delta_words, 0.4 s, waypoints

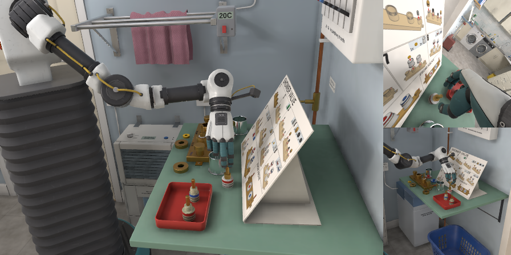R 69 497 828, 0 100 0, -9 0 -100, 42, tips 15 18 124, 24 75 125, 6 76 125, -10 40 66, -21 39 59. Base. Camera 592, -3 43 90, 100 7 0

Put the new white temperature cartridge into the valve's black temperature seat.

R down 39 tipaway 0 close 14t500507500i500491500m500491500r500500500l500500500
